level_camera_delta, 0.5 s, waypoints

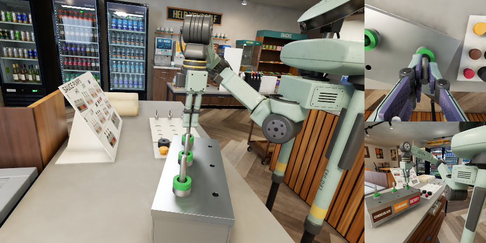R 37 196 563, 0 100 0, -24 0 97, 9. Base. Camera 397, 3 34 94, 100 -8 0

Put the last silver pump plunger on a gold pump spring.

R500515500500500501516 B500500500
